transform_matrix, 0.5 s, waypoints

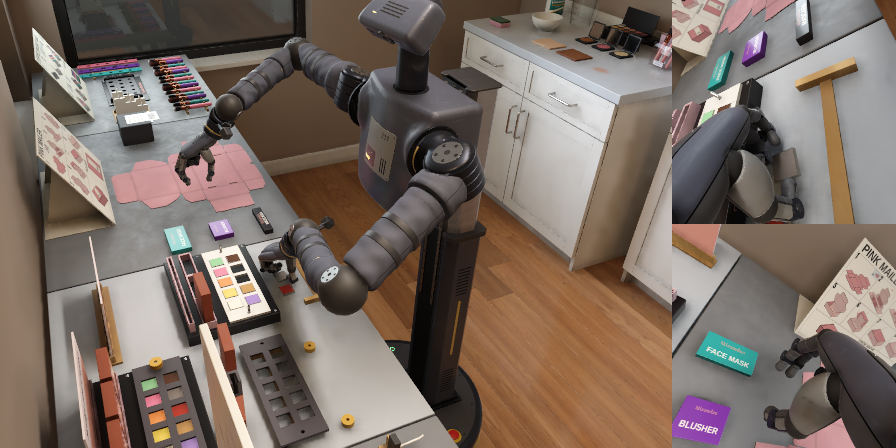R 471 -400 162, 0 0 -100, 98 -18 0, 42, tips 15 18 124, 23 75 126, 6 75 126, -10 41 66, -21 39 59. L 343 -88 4, 0 0 -100, -39 92 0, 25, tips 16 -19 106, 16 -75 107, 6 -44 74, -10 -40 66, -21 -39 60. Base. Camera 726 1104 1019, -34 -75 -56, -91 41 1
right matrix: 0.177 0.984 0.000 0.471 0.984 -0.177 0.004 -0.400 0.004 -0.001 -1.000 0.162; gripper: 0.042; thumb: 0.015 0.018 0.124; index: 0.023 0.075 0.126; middle: 0.006 0.075 0.126; ring: -0.010 0.041 0.066; little: -0.021 0.039 0.059
left matrix: -0.921 -0.391 0.003 0.343 -0.391 0.921 0.001 -0.088 -0.003 0.000 -1.000 0.004; gripper: 0.025; thumb: 0.016 -0.019 0.106; index: 0.016 -0.075 0.107; middle: 0.006 -0.044 0.074; ring: -0.010 -0.040 0.066; little: -0.021 -0.039 0.060
base: 0.000 0.000 0.000

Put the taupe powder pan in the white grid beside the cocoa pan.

right matrix: 0.177 0.984 0.000 0.471 0.984 -0.177 0.004 -0.399 0.004 0.000 -1.000 0.163; index: 0.023 0.076 0.126
left matrix: -0.921 -0.390 0.003 0.342 -0.390 0.921 0.000 -0.088 -0.003 -0.001 -1.000 -0.005; gripper: 0.022; thumb: 0.016 -0.023 0.106; index: 0.016 -0.072 0.108
